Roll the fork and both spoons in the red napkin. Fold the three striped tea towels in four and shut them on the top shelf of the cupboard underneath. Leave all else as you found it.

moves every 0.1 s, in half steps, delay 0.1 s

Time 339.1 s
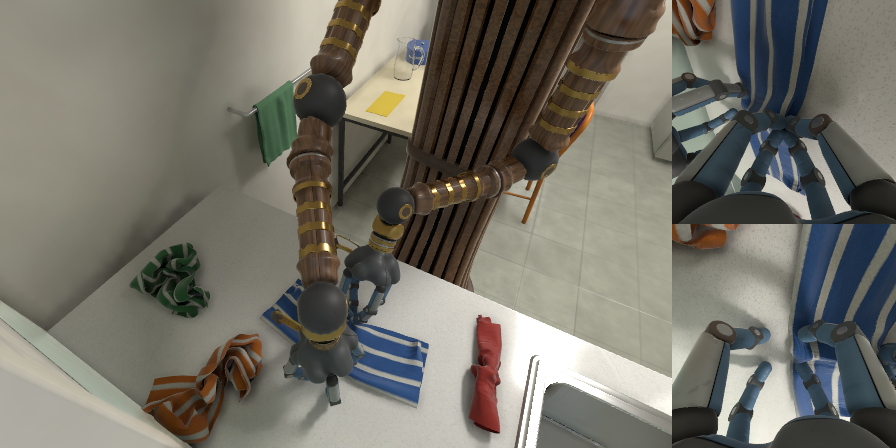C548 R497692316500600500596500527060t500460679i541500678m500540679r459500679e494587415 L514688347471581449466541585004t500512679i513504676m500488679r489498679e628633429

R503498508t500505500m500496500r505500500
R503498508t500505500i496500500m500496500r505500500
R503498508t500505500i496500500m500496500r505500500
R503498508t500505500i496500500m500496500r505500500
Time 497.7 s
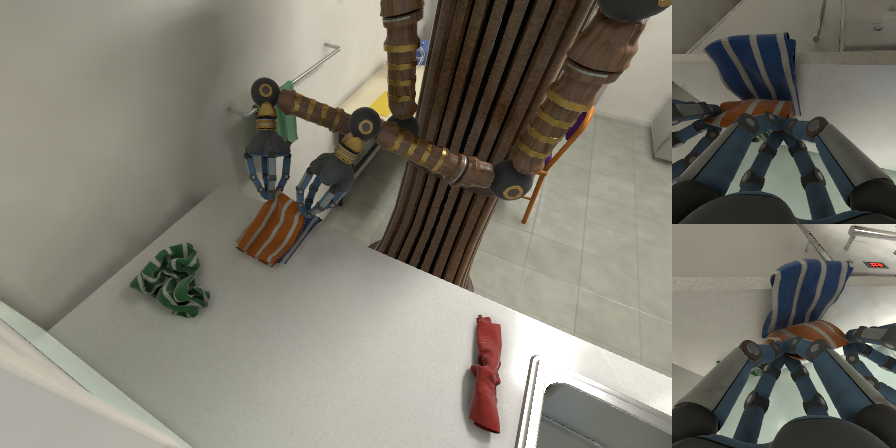C548 R453672436501578438536442427003t500491679i512498680m499513678r491502680e552645477 L482672419447579469581557507002t500508679i512501678m498486677r490498678e618647424

R514520520497500501500e517498506 L514518520499500502500
R514520520 L514520520497500501500
R514520520 L514522518
R514518520499500502500 L513520518
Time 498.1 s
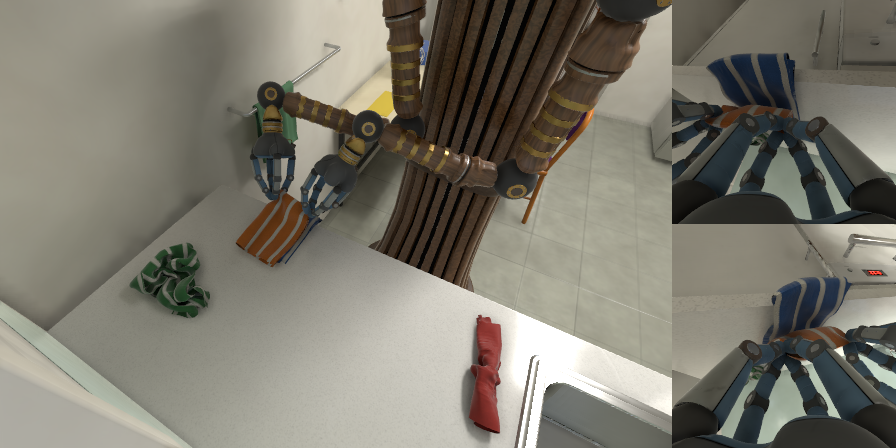C548 R455677440501578437536441428003t500491679i512498680m499513678r491502680e556644478 L484677423447578468581558507002t500508679i512501678m498486677r490498678e621647426

R514518518 L514520518499500502500
R514520518 L516520521
R512520519500500500500 L514518520
R511516517 L513516518
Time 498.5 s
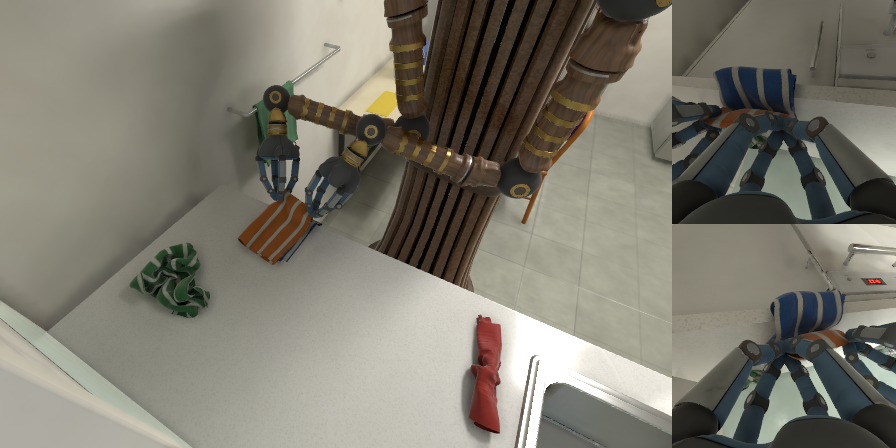C548 R457681444500577436537441428003t500491679i512498680m499513678r491502680e559643476 L487682427446578467581559506002t500508679i512501678m498486677r490498678e624648427

R510512514 L510514514497500501500
R508510512500500500500 L509510510
R506506507 L506506507
R506502502
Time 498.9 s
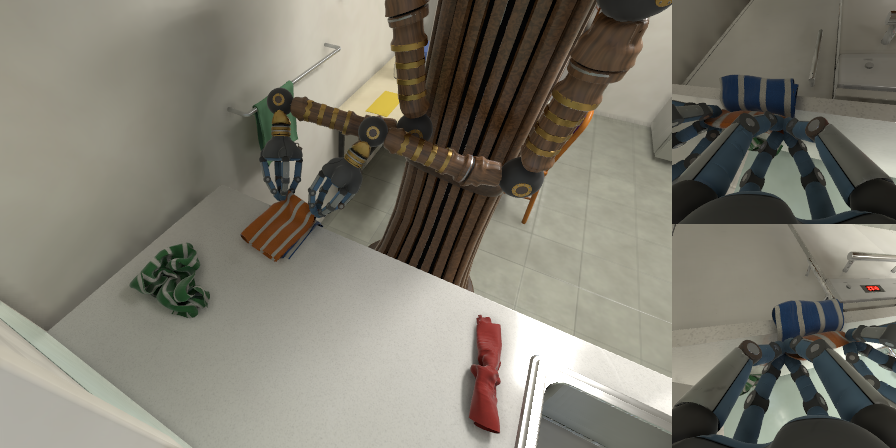C548 R459685447500577436537440428003t500491679i512498680m499513678r491502680e561643476 L488685430446577466580559506002t500508679i512501678m498486677r490498678e626648427

R504498501499500502500 L504500501
hold
R502498501
Rr525498483 Li480499487r521502486
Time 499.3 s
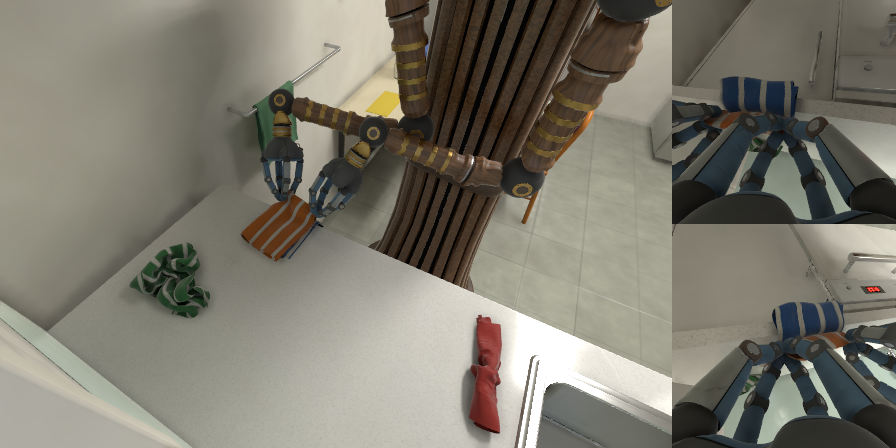C548 R459685448500577436537440429003t500491679i512498680m499513678r491502680e561642476 L489685431446577466580559506002t500508679i512501678m498486677r490498678e626648427

Rt500506494i485502489m501489492r514498489 Lt500494494i490499492m502510492r511502491
Rt500486501i506502496m501507498r491498497 L503498499t500512500i508499499m502493499r492502498
Rt500477500i521502500m501519501r477499499 Lt500521501i520499501m502481501r478502501
Rt500477502i522502500m502522503r474499501 Li522499502m502479503r475502502
Rt500485500i519501502r479500502 Lt500516501r481500503
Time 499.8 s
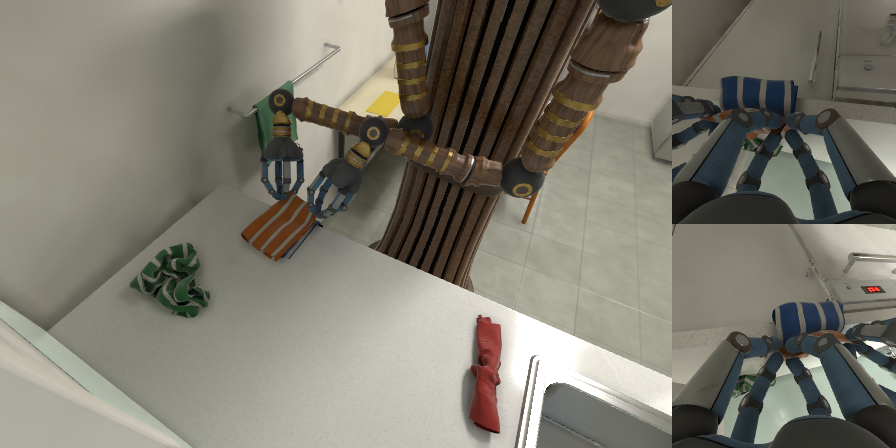C548 R459685448500577436537440429028t500475679i522500678m499523677r480500677e561642476 L489685431446577466580559506026t500522679i522500677m500477677r479500677e626648427

R502498501t500495500i508500500m500507501r491500501 Li508500501m500493501r492500501
Ri502500500 Li502500501
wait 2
L504498500
R502496501
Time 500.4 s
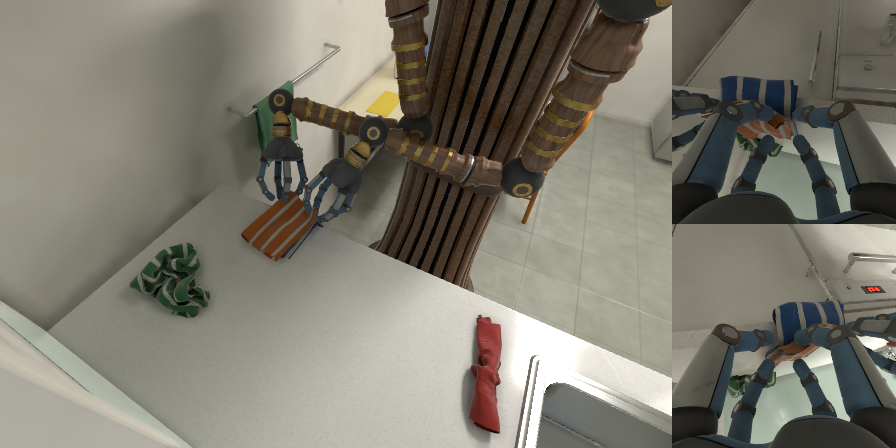C548 R459685448500577436537440429048t500466679i534500679m500534679r466500679e561642476 L489685431446577466580559506048t500534679i534500679m500466679r467500679e626648427

hold
hold
hold
R502498501 L504498500
hold
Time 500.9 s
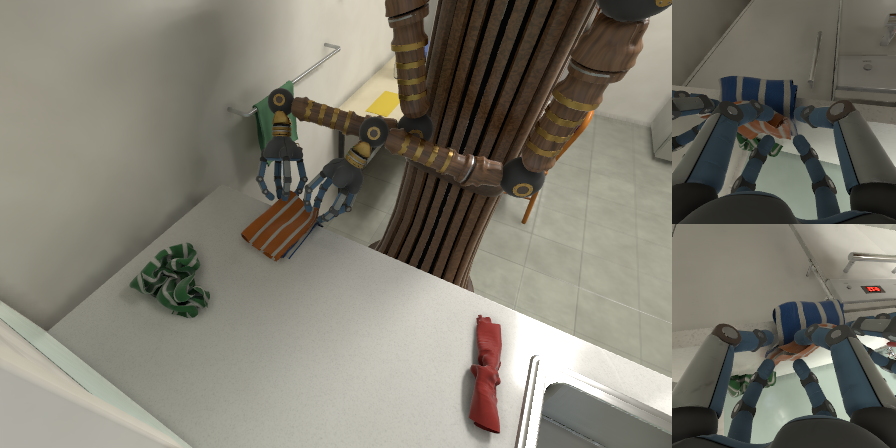C548 R459685448500577436537440429048t500466679i534500679m500534679r466500679e561643476 L489685431446577466580559506048t500534679i534500679m500466679r467500679e626648427

hold
R502498501
L504496501
R501498503 L504496500
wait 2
